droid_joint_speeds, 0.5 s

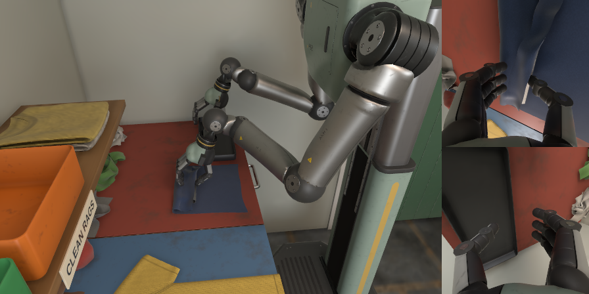R joints -14 -4 7 132 25 -92 -33, 435 -300 905, 43 -1 -90, 90 -1 43, 59, tips 0 -39 145, 23 38 147, 0 38 147, -23 37 146. L joints 20 4 -63 94 61 -88 2, 503 -23 840, 40 0 -91, -91 0 -40, 36, tips 0 30 144, 23 -23 146, 0 -23 146, -23 -22 146. Torso joints 812. Base. Camera 444 830 1511, -5 -84 -54, -100 7 -3

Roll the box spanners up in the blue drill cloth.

[-0.04, 0.06, -0.06, 0.02, -0.01, -0.01, 0.08, 0.55, 0.000, 0.000, 0.000, 0.000, 0.000, 0.000, 0.000, 0.000, 0.000, 0.000, -0.003, 0.000, 0.03, 0.04, -0.06, 0.04, 0.03, -0.04, 0.03, 0.75, 0.000, -0.001, 0.000, 0.000, -0.002, 0.000, 0.000, -0.004, 0.000, 0.000, -0.003, 0.000, 0.000, 0.000, 0.000, 0.000]
